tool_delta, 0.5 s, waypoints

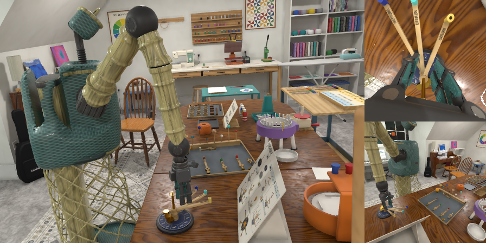R -47 696 1075, 1 100 0, 34 0 -94, 39. Base. Camera 1560, -2 32 95, 100 8 0

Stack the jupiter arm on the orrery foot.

R609358510500500436500 B500500500
